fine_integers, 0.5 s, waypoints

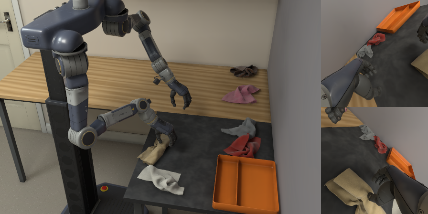R 374 33 55, 2 1 -100, 98 20 3, 34, tips 15 22 124, 21 72 126, 4 71 126, -12 72 122, -28 74 109. L 380 272 112, 2 0 -100, -99 14 -2, 40, tips 15 -20 124, 21 -75 125, 4 -75 125, -12 -75 122, -28 -77 109. Base. Camera 761 -1295 1129, -25 81 -54, 96 29 -1
37403,3295,5473,19832,24168,327,3420,1488,2229,12442,2098,7151,12566,385,7147,12559,-1219,7160,12151,-2774,7401,10934,38049,27198,11169,-20543,23588,-196,4008,1500,-1961,12400,2059,-7457,12540,364,-7479,12512,-1212,-7473,12153,-2778,-7691,10946,0,0,0

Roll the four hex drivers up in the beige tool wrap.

36899,3257,5191,20730,23405,281,8088,1481,-200,12448,2101,9522,12575,381,9487,12574,-1223,9418,12231,-2680,9365,10750,38043,27193,11172,-20543,23589,-202,4015,1508,-1958,12401,2057,-7475,12542,413,-7531,12547,-1209,-7469,12156,-2779,-7644,10943,-4,0,-1
